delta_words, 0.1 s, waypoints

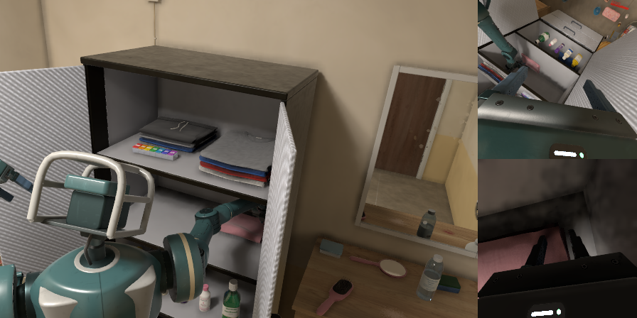R 209 942 1422, 24 87 44, 92 -5 -40, 43. L -588 586 942, 53 78 34, -84 44 31, 110. Camera 1799, 3 41 91, 100 -8 0

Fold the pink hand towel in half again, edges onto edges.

R down 6 tipaway 0 close 7 L up 1
